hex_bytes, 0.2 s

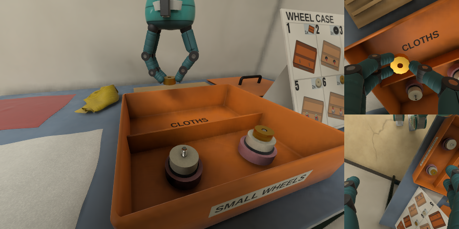R 189 -142 -18, 0 100 0, -71 0 71, 126, tips 0 -75 146, 12 74 147, -12 74 147. L -4 66 292, 0 100 1, 98 0 -19, 21, tips 0 19 144, 12 -19 146, -12 -19 146. Base. Head 45 30. Camera 201, 0 50 87, 100 0 0

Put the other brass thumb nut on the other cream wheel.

800800800800800800000800800800800800800800800800800800800800800800F278008008008008008008008008006D7887800800800
